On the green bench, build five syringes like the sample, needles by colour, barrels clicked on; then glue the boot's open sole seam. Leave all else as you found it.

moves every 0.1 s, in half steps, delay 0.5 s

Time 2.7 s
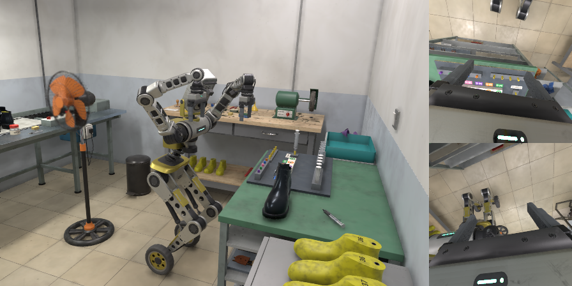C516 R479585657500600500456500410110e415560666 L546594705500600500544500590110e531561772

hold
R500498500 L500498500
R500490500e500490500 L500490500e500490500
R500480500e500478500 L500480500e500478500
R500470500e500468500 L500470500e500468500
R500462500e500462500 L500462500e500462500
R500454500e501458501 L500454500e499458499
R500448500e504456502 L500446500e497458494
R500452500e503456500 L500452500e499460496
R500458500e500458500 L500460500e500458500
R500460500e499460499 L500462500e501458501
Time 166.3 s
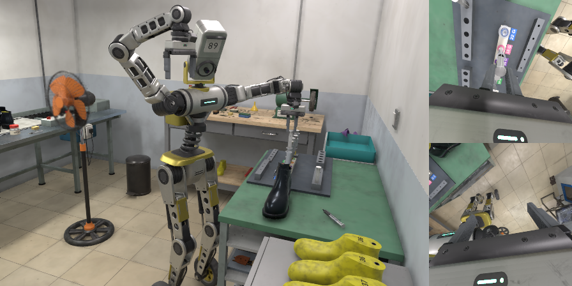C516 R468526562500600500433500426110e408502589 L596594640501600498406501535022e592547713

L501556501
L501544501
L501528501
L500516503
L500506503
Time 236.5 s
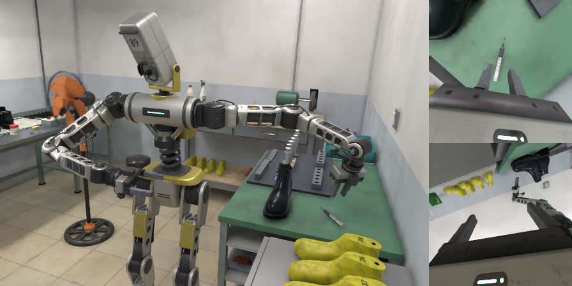C516 R453616519598510483518490598110e341603572 L618626533491594533597500526034e576560568

hold
hold
hold
hold
hold
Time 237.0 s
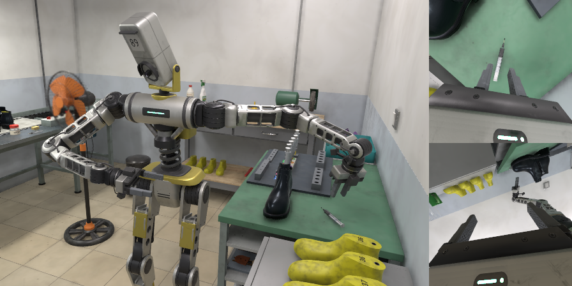C516 R453616519598510483518490598110e341603572 L618626533491594533597500526034e576560568

done
